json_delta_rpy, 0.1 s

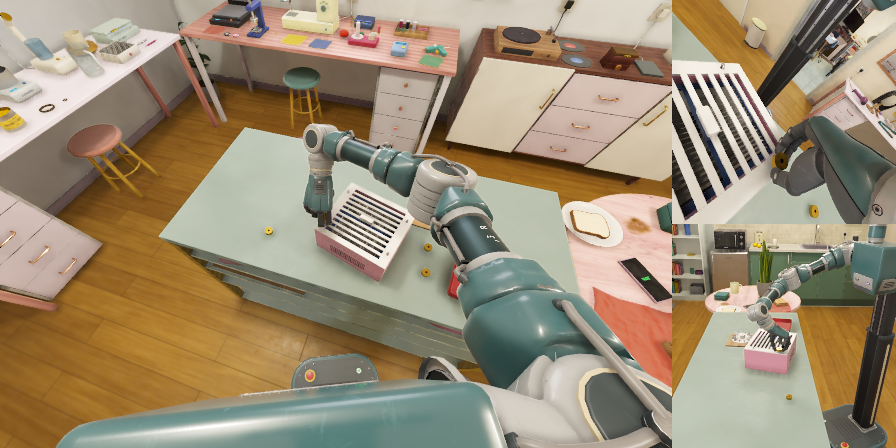R 517 -11 134, 1 1 -100, -99 15 0, 19, tips 16 27 124, 24 61 125, 6 61 125, -11 43 56, -22 41 51. Base. Head -5 58. Camera 123 -8 728, 53 -4 -85, -9 -100 0

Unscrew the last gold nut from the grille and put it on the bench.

{"arm": {"position": {"x": 0.2, "y": -0.5, "z": -0.1}, "rotation": {"roll": 0.2, "pitch": 0.0, "yaw": 0.5}, "grip": 0.22, "thumb": {"thumb_x": -0.1, "thumb_y": -1.8, "thumb_z": 0.1}, "index": {"index_x": 0.2, "index_y": 1.4, "index_z": 0.1}, "middle": {"middle_x": 0.0, "middle_y": 1.8, "middle_z": 0.2}}}
